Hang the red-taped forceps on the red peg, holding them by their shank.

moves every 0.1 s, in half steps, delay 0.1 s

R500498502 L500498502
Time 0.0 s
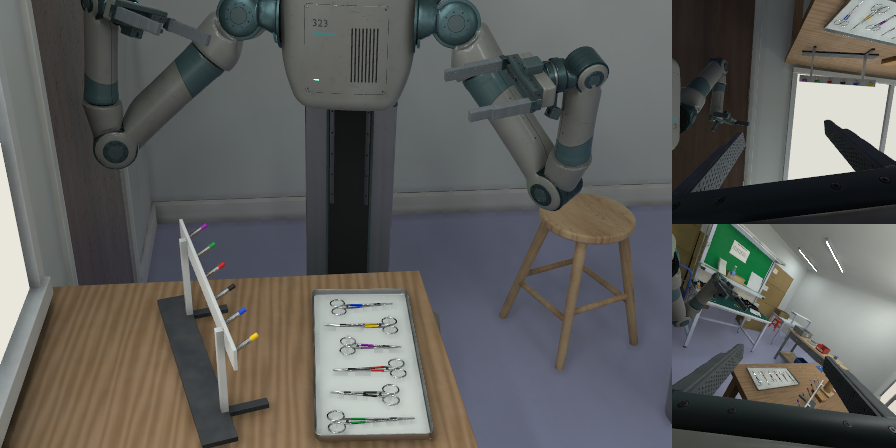C530 R425630670576507436443462427128e371710714 L560650642403513478525523406128e627720687

L499502496
L494510485500502498497
L488524464499502494500
L480538439495504489492
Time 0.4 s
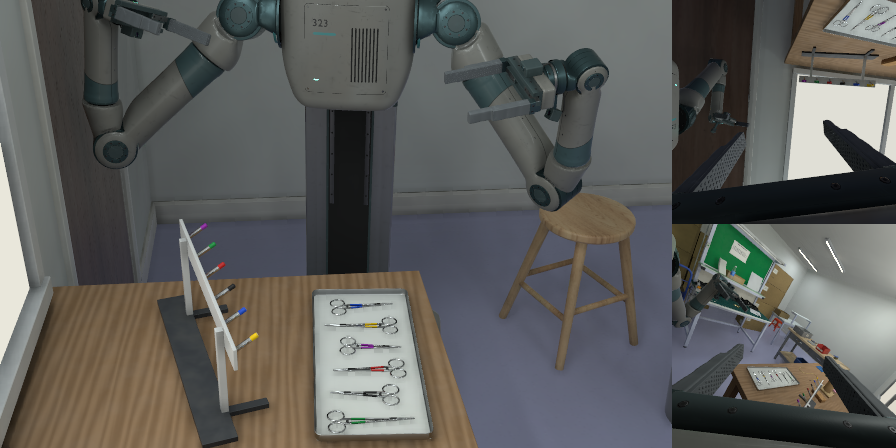C530 R425630670576507436443462427128e371709714 L559652639403514479524523406125e626720686

L475548417495506487500
L472554404494506485489
L472558396494506483500e471490443
L471558392494504483487e470486439
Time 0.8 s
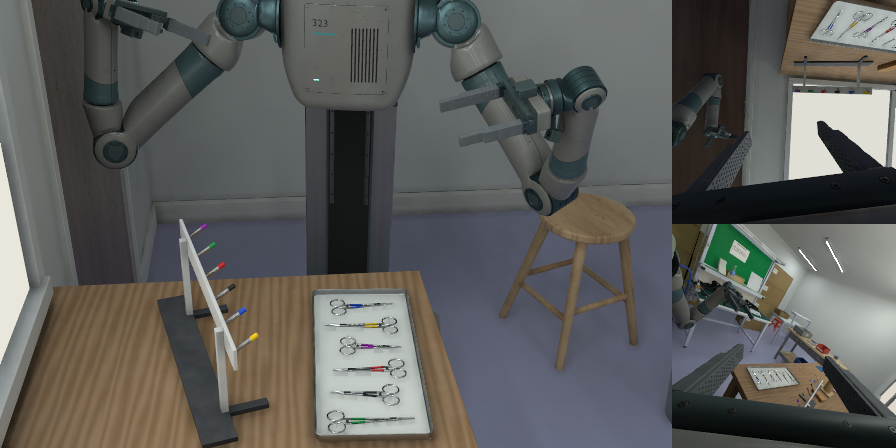C530 R425630670576507436443462427128e371709714 L554661622404522483521518404106e622719677

L471558390494504483500e467484438
L471556390494504483488e469478437
L473556389494506483500e469474435
L473556389494506483488e469472435
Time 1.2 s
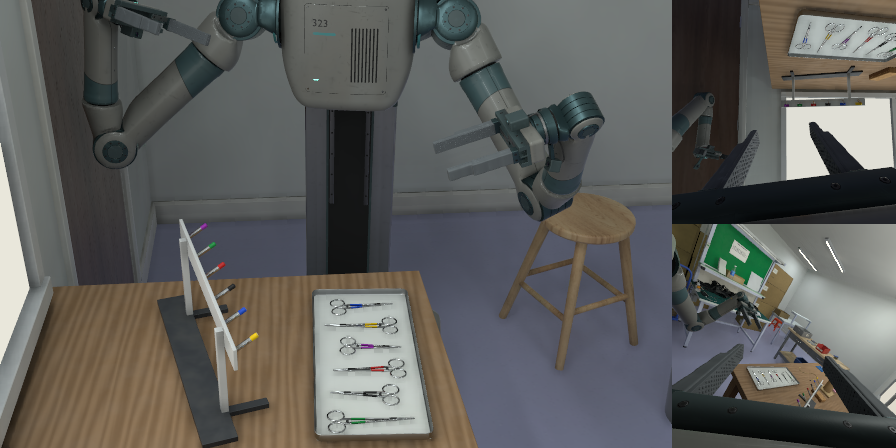C530 R425630670576507436443462427128e371709714 L549671602406531486519513403081e616716666

L473558389496506484500e467470436
L473558389494504485492e467468436
L471558390494504485500e465466436
L471560392494504485495e463462437
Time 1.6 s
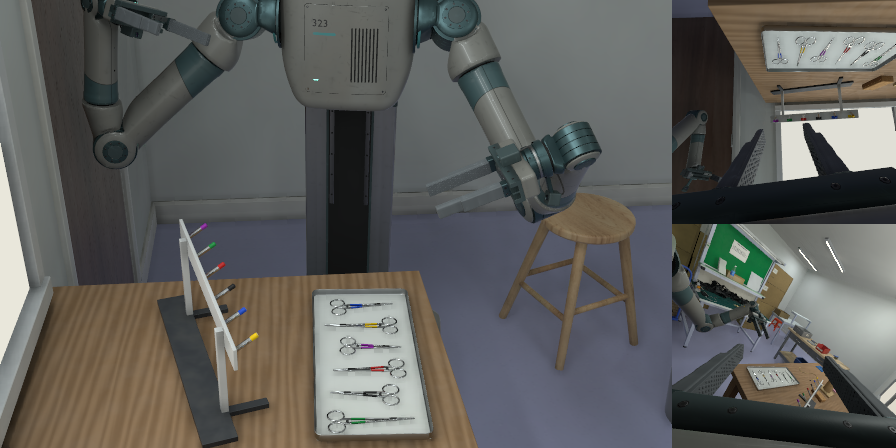C530 R425630670576507436443462427128e371709714 L544682582408538490515509401061e610710654

L470562394494504485500e459458438
L470564394494504485500e455456438
L466568397494504485500
L465570399494504485500
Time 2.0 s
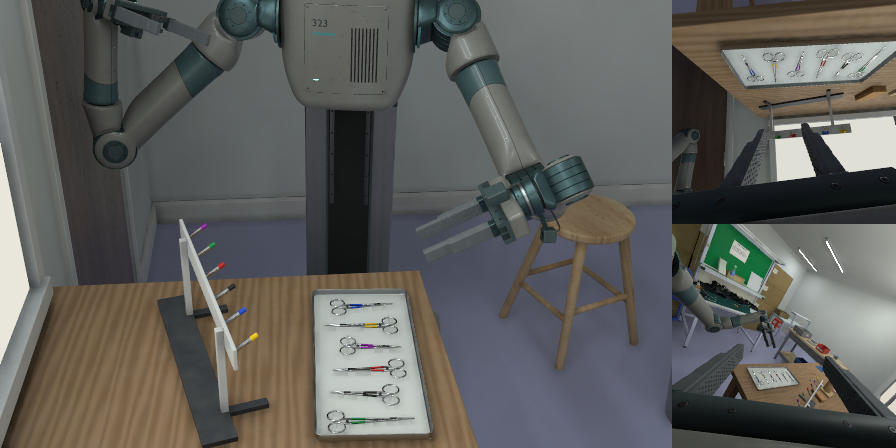C530 R425630670576507436443462427128e371709714 L538694563411546493511505401056e602702643

L464574404494504485500
L463578408494504485500
L463576420495504487500
L466570434495504489500
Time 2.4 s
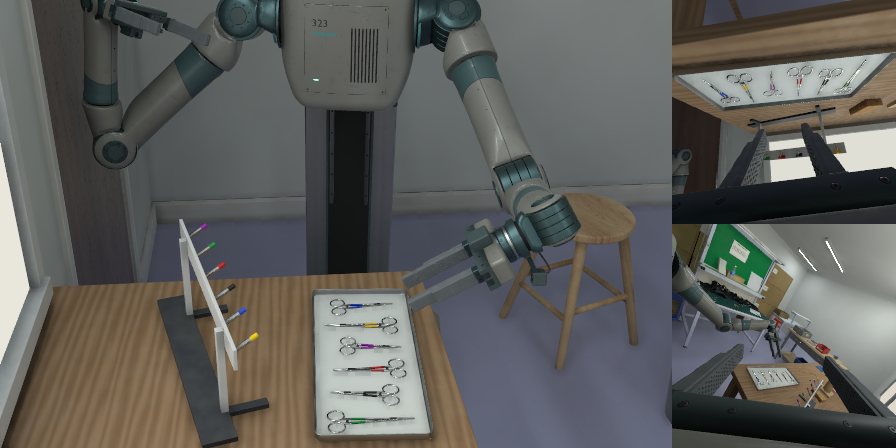C530 R425630670576507436443462427128e371709714 L531708546415553495507502400056e593692632

L475554452496502491500
L483538469496500493500
L492522483
hold
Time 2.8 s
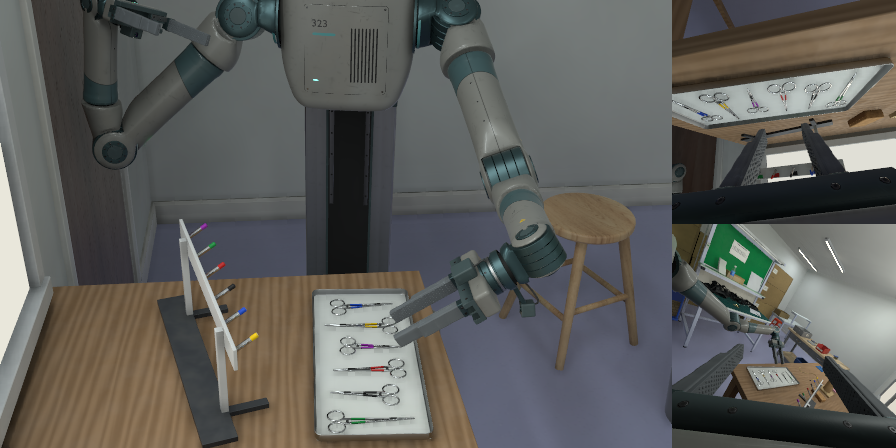C530 R425630670576507436443462427128e371709714 L527716539417556496505500400056e587685627

hold
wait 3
L502496502
hold
hold
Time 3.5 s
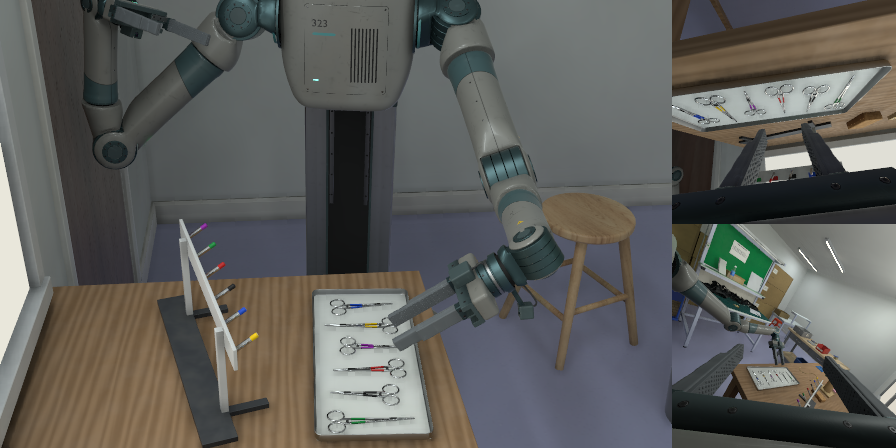C530 R425630670576507436443462427128e371709714 L527716539418557495506500400056e587685627

hold
L492508502500500500497
L484522502500500500479
L471542500
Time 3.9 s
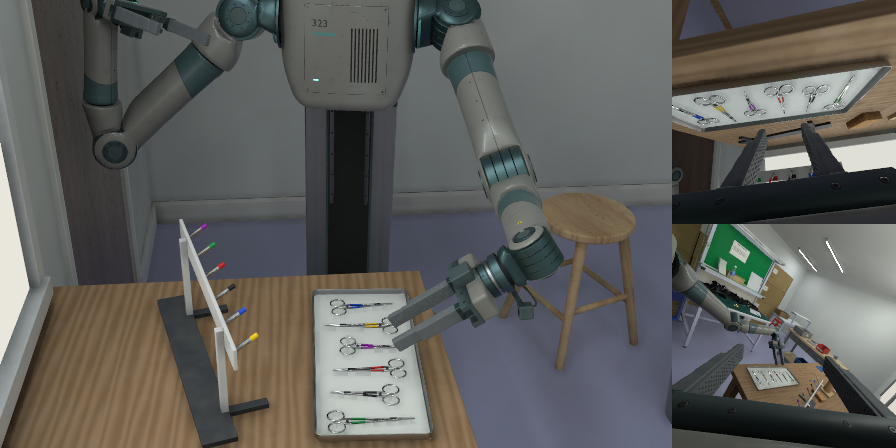C530 R425630670576507436443462427128e371709714 L526718539418557495506500400035e586686627

L465556498500498500495
L465558498
L473550500
L486538501
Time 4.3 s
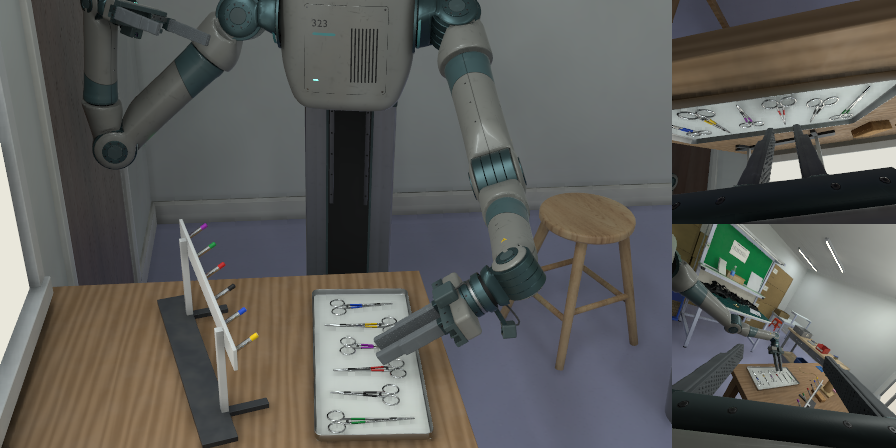C530 R425630670576507436443462427128e371709714 L520728538418557495506500400030e581687627

L492530502
L498522500
L500514502
hold
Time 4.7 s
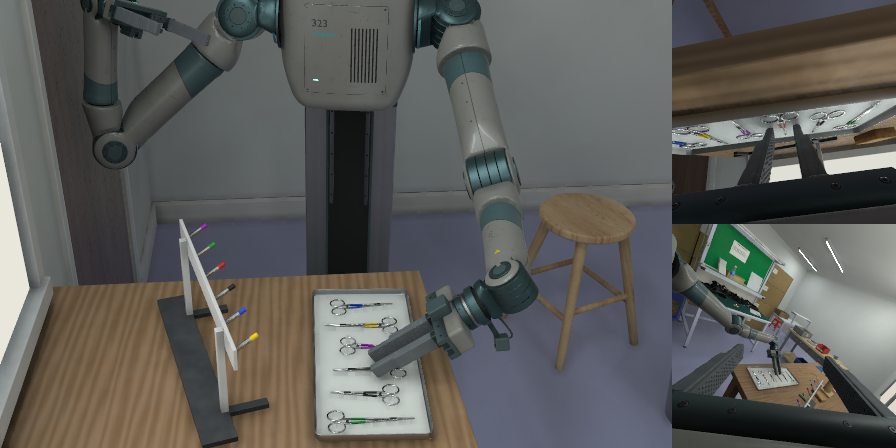C530 R425630670576507436443462427128e371709714 L518733538418557495506500400030e579686626

hold
hold
L500500502500500500470
hold
hold
